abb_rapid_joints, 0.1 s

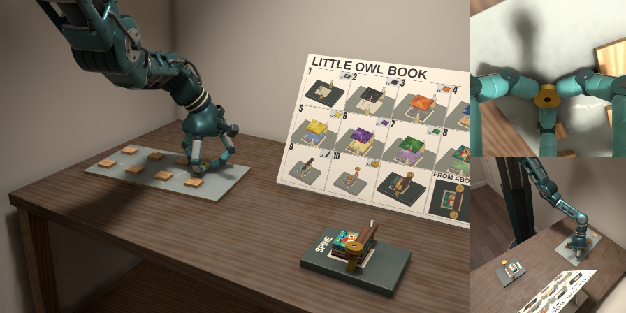R joints -32 36 40 -40 -59 -105, 544 216 862, 0 0 -100, -89 46 0, 22, tips 0 -20 135, 16 9 136, -17 10 136. Torso joints 814. Base. Camera -104 -585 1330, 63 68 -39, 74 -67 2
MoveAbsJ [-31.8,35.7,40.0,-39.7,-59.5,-105.2], vmax, fine, tool0;
g_MoveTo 21.7;
Set_thumb [0.0,-19.5,135.2];
Set_index [16.0,9.2,136.1];
Set_middle [-16.9,9.8,136.2];
Set_torso [814.1];
Set_base [0.0,0.0,0.0];

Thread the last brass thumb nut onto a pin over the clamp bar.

MoveAbsJ [-31.8,35.9,38.9,-40.1,-58.7,-104.5], vmax, fine, tool0;
g_MoveTo 7.2;
Set_thumb [0.0,-17.8,133.8];
Set_index [11.6,6.6,133.8];
Set_middle [-12.3,7.0,133.8];
Set_torso [828.5];
